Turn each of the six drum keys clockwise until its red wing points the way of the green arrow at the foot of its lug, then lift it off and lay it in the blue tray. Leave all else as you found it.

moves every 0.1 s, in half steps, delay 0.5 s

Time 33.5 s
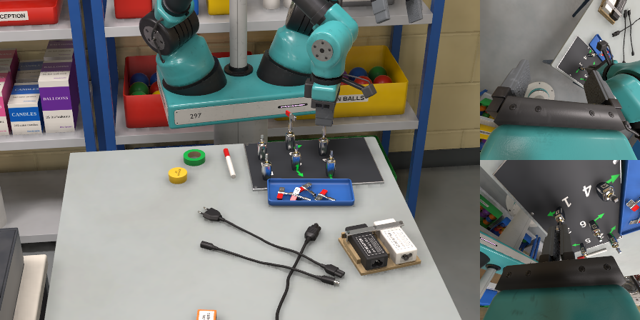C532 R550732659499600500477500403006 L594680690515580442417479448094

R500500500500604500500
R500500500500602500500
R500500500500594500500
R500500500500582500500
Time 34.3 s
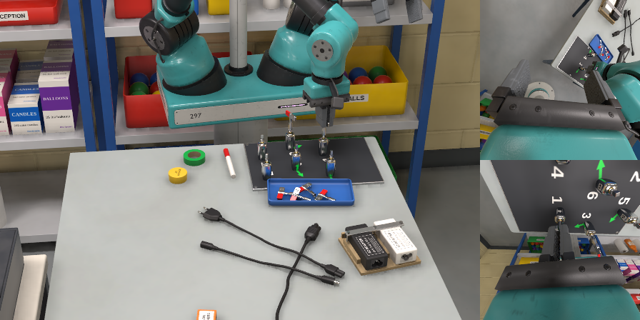C532 R550732659499600500401500483006 L594680690515580442417479448094

hold
R500492500
R500484500
R500468500
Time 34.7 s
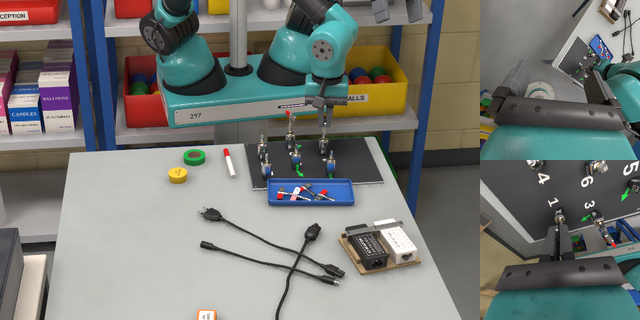C532 R550732659500600500400500507006 L594680690515580442417479448094

R500460498
R501466476497510492500
R501474447494522483500
R501488419492536471500
R502500403492546461500
R502514399496550456500
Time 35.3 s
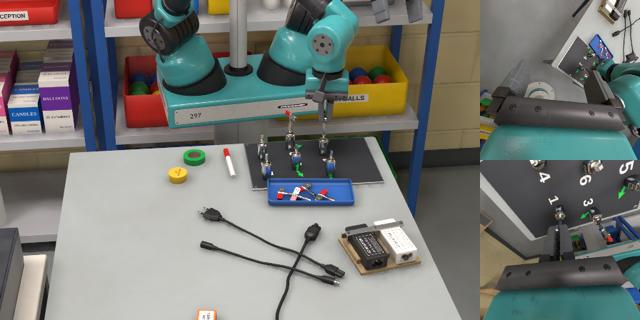C532 R550726659500600500400500507006 L594680690515580442417479448094

R502524403498550454500
R502544417501548453500
R502566429505548453500
R501576449507540463500
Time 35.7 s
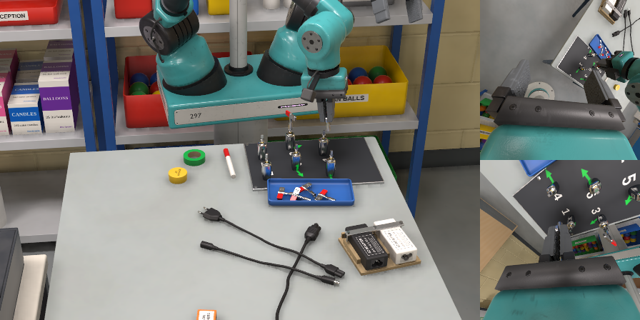C532 R550723643519598493407520531006 L594680690515580442417479449094

R500574470509530475500
R500558486506518485500
R499542492503508493500
R500520498
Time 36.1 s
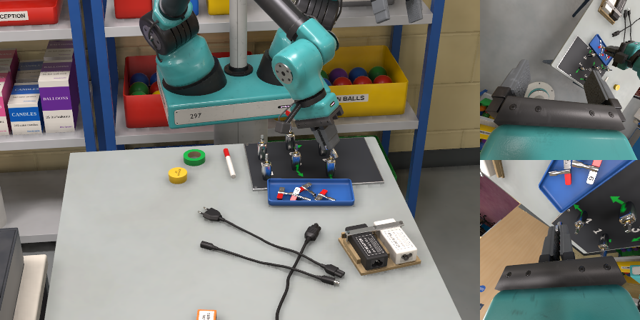C532 R551732625546587483436546562006 L594680690515580442417479448094

hold
R500500500
hold
R500500500500500500510
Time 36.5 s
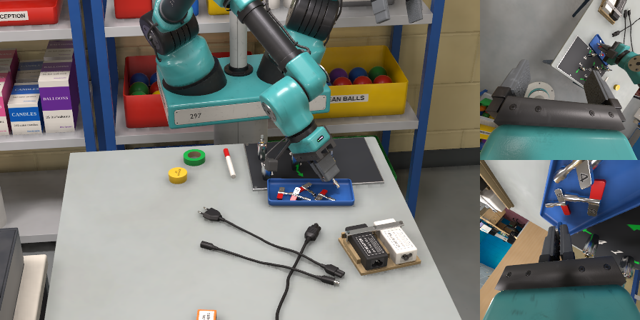C532 R551745620554581479453551572006 L594680690515580442417479448094

hold
hold
hold
hold
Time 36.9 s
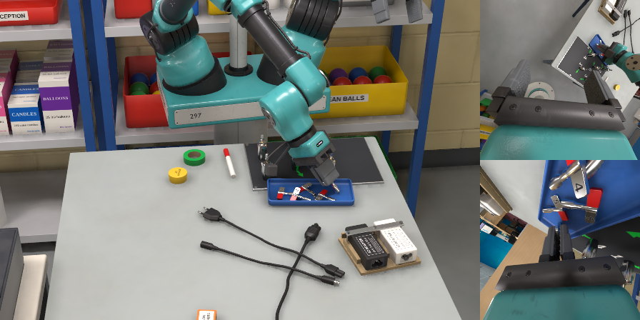C532 R551746620554581479453551572006 L594680690515580442417479448094

R493488505
R483474510498496502512
R474462530491482511500
R467458551483464525500
